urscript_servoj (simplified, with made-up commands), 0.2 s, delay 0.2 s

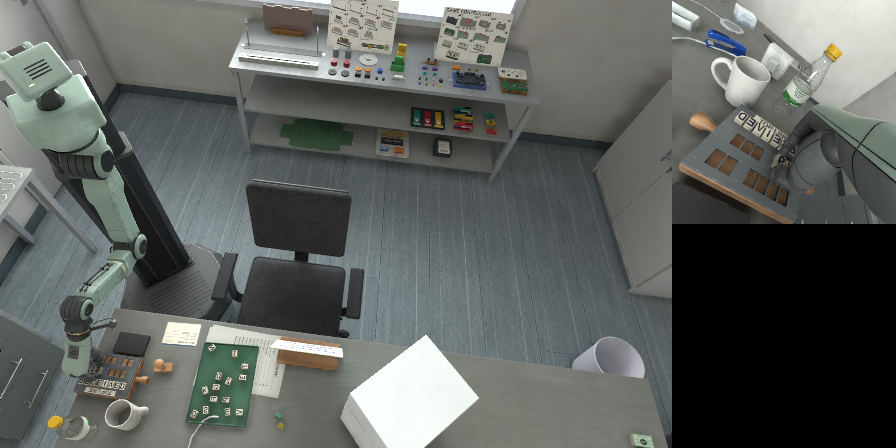R joints 39 4 119 -3 -86 5, 474 -305 61, 0 0 -100, 72 -70 0, 6, tips 19 39 148, 21 75 149, 8 53 76, -13 52 67. Torso joints 578. Base. Camera 1165 103 1500, -43 35 -84, 57 82 5
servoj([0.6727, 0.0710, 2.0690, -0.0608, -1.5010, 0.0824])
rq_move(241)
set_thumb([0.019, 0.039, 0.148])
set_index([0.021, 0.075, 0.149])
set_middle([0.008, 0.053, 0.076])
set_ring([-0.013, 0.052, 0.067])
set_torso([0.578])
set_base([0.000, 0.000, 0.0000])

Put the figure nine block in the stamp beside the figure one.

servoj([0.6732, 0.0671, 2.0632, -0.0602, -1.4906, 0.0831])
rq_move(255)
set_thumb([0.020, 0.049, 0.145])
set_index([0.022, 0.064, 0.147])
set_base([0.000, 0.000, -0.0003])
